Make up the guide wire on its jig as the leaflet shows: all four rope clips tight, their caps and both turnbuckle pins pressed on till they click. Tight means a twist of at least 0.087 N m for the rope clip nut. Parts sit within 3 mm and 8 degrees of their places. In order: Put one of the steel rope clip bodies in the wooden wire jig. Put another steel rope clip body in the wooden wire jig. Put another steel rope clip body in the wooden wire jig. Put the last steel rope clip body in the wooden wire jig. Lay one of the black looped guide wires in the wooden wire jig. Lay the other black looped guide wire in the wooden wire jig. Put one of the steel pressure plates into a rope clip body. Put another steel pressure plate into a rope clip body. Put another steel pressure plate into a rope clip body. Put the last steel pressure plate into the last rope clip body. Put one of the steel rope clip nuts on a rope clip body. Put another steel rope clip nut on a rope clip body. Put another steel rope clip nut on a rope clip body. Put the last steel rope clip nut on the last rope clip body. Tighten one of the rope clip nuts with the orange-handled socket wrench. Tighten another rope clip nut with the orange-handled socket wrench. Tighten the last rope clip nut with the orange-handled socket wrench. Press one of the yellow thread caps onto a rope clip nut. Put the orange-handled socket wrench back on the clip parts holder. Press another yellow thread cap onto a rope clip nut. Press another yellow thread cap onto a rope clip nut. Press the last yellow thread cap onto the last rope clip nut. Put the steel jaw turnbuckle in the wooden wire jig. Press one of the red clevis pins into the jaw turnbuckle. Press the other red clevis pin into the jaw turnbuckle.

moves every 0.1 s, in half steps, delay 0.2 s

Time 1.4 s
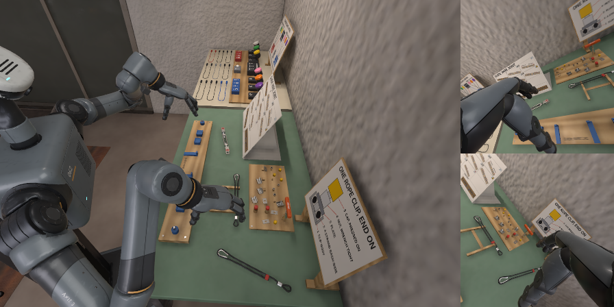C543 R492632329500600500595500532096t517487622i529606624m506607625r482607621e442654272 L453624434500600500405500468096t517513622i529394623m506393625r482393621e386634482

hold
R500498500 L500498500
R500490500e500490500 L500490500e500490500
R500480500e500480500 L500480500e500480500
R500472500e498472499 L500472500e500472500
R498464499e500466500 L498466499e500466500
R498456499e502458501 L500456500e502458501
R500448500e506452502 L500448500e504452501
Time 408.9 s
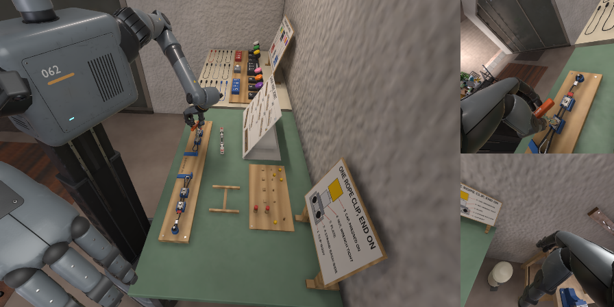C543 R458566274500600500588500452096t517487622i529606623m506607625r482607621e382589272 L460667476500600499588499453025t517474623i525432624m506432624r487460566e426566506

hold
hold
L497500501502492501500t500496500i500504500m500504500
L496500499502482501500
L498500499500486500500t500496500i500504500m500504500
Lt500497500i500504500m500504500
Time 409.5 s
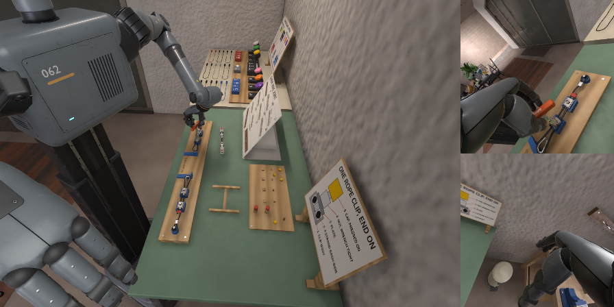C543 R458566274500600500588500452096t517487622i529606623m506607625r482607621e382589272 L459667476499600499592500460022t517472623i525434625m506434624r487460566e425567506

Lt500497500i500504500m500504500
Lt500497500i500505500m500504500
L500498500t500496500i500505500m500504500
L500496500t500501500i500505500m500499500
L500494500t500497499i500501499m500501499
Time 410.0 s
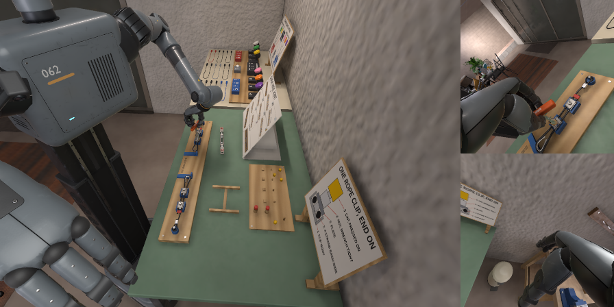C543 R458566274500600500588500452096t517487622i529606623m506607625r482607621e382589272 L459667476499600499593500464013t517469623i525440625m506439624r487460566e424568506

L500492500t501491497i500503498m500503498r500500498
Lt501484495i500505497m500506497r500500497
Lm500506498
Lt501487496r500500497
Li499507498r500500497
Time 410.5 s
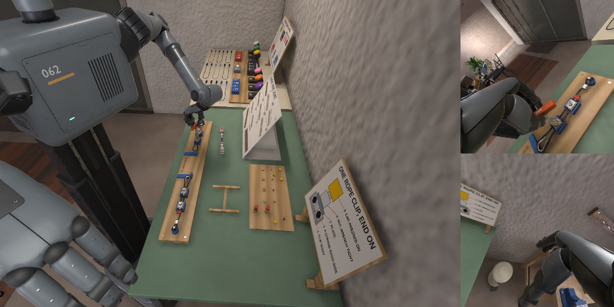C543 R458566274500600500588500452096t517487622i529606623m506607625r482607621e382589272 L459665476499600499593500464010t517467623i525441624m506441624r487460564e424567506

hold
Lr500500497
hold
L500500500
L502502501r500499498
L502506501
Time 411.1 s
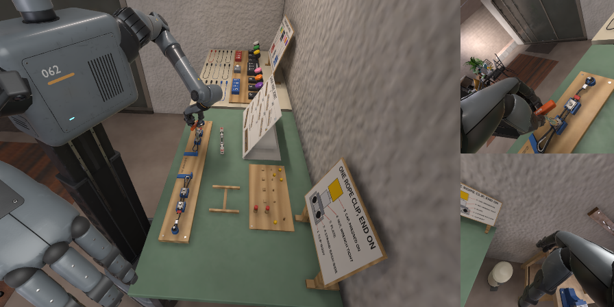C543 R458566274500600500588500452096t517487622i529606623m506607625r482607621e382589272 L459666476499600499593500464009t517467623i525441624m506441624r487460559e424567506

L500508500
Lr500499499
L500500500
hold
hold
hold
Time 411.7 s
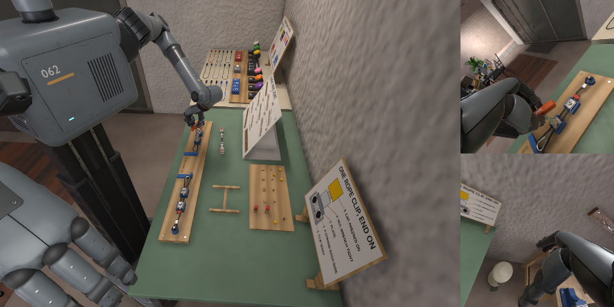C543 R458567273500600500588500452096t517487622i529606623m506607625r482607621e382589272 L459666476499600499593500464009t517467623i525441624m506441624r487458557e424567506

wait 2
Lt501491497i500505498m500504498
Lt500497499i500502499m500501499
L500502500501496498500t500501500i500499500m500499500
L500504500501494498500t500501500i500498500
L498504499500496500500t500501500i500498500m500498500
Lt500502500i500497500m500497500
L500500500t500505500i501494500m500494500r500501501
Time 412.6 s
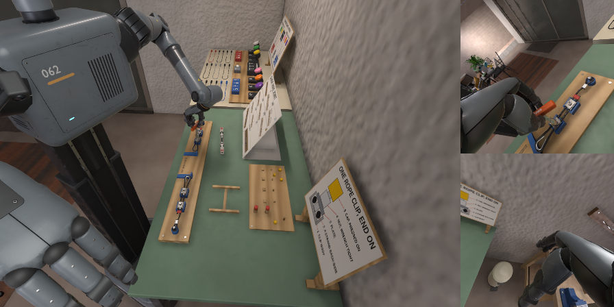C543 R458566274500600500588500452096t517487622i529606623m506607625r482607621e382589272 L459667476500600500594500466012t517469623i525440624m506440624r487458557e424568506

Lr500501505
Li500496500
Lm500498501r500501506
Lt500497501i500501501m500502501r500501506
L500498500500510500500t500495501i500503501m500504501
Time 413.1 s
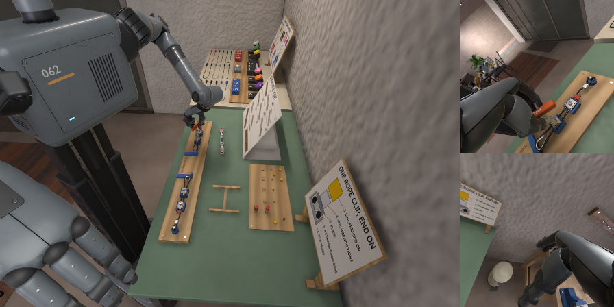C543 R458566274500600500588500452096t517487622i529606623m506607625r482607621e382589272 L459667476500600499594500466024t516474623i525434624m506434624r487459561e424568506

L502498501500520500500t500495500i500504500m500505500
L502500501500516500500t500494500i499506500m500506500
L500500500t500494500i499506500m500506500
Li499506500m500506500
Lt501498499i500502499m500501499
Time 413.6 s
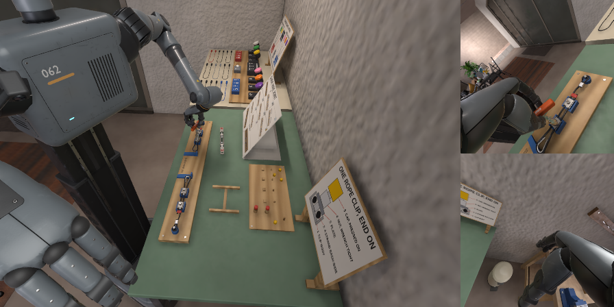C543 R458566274500600500588500452096t517487622i529606623m506607625r482607621e382589272 L460667476500600499590500457013t516468624i525438625m506439625r487460567e426567506

L500498500t501492497i500504498m500503498r500500499
L500496500t502486495i500506498m500505497r500500497
L500494500t502484495i499507498m500507497
L500494500i499508497r500500497
Lr500500497
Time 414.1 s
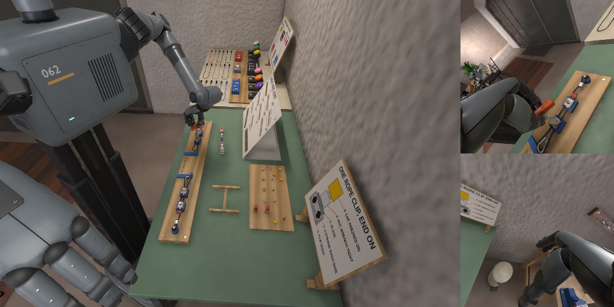C543 R458566274500600500588500452096t517487622i529606623m506607625r482607621e382589272 L459666476500600499590500457010t517466623i525440625m506441625r487460565e425566506

L500498500r500500497
Lr500500497
hold
Lr500499497
hold
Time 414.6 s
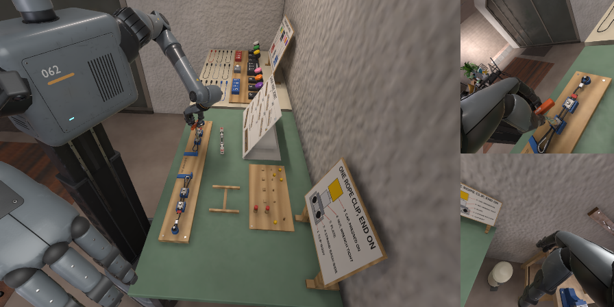C543 R458566274500600500588500452096t517487622i529606623m506607625r482607621e382589272 L459666476500600499590500457009t517466623i525440625m506441625r487460560e425566506

L500498500
L500486500t501485495r500499498
L502474497500496500500
L512472482500484500500
L524478468500474500500
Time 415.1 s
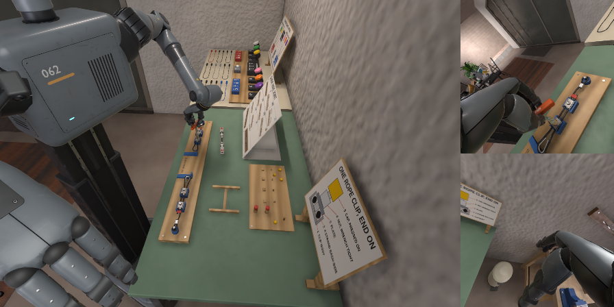C543 R458566274500600500588500452096t517487622i529606623m506607625r482607621e382589272 L460664476500600499591500458009t516466623i525440625m506441625r487458557e425564507

L526486469500468500500
L520494477500464500500
L516498484500462500500
L512498486500462500500
L511498488500462500500
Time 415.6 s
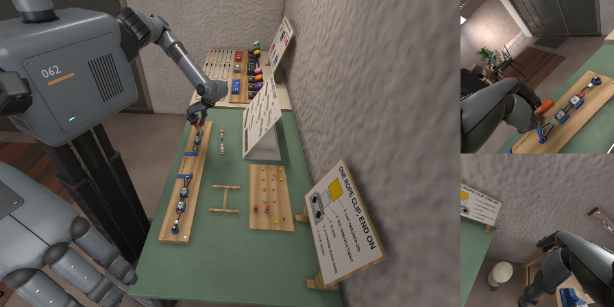C543 R459567273500600500588500452096t517487622i529606623m506607625r482607621e382589272 L464659470500600500598500480009t516466623i525440624m506441625r487458556e425569506

L508498488498462499500
L508498488498462499500
L507500490500462500500
L507500490500464500500
L508500491500462500500
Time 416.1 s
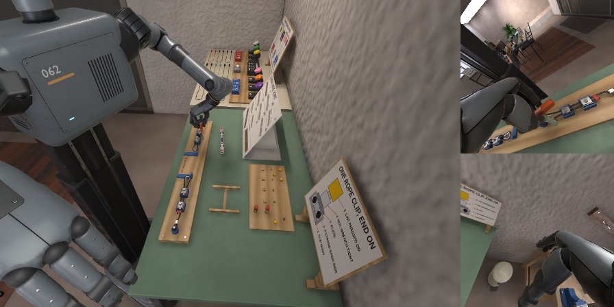C543 R458566274500600500588500452096t517487622i529606623m506607625r482607621e382589272 L467659466500600499598500519009t516466623i525440624m506441625r487458556e421576504

L511498488500462500500
L510498485498462499500
L510500485498462499500
L510500485500462500500
L509498487500462500500
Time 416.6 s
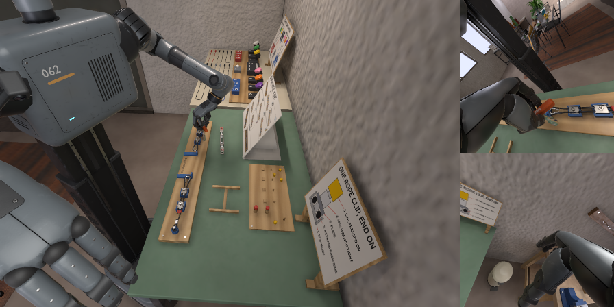C543 R458566274500600500588500452096t517487622i529606623m506607625r482607621e382589272 L470659463501600499585500553009t516466623i525440624m506441625r487458556e416580501

L508498488500464500500
L507500490500464500500
L507500490500462500500
L505500489498462499500
L505500489498462499500
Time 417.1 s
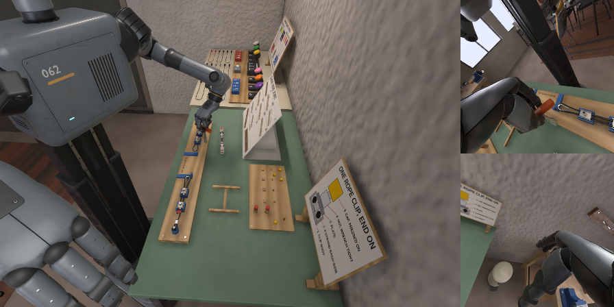C543 R458566274500600500588500452096t517487622i529606623m506607625r482607621e382589272 L472659460500600500565500576009t516466623i525440624m506441625r487458556e411583499

L508498488500462500500e469516481
L510498485500462500500
L508500484500462500500
L507500486500462500500
L507498486500462500500t503485496m500507497r500499500
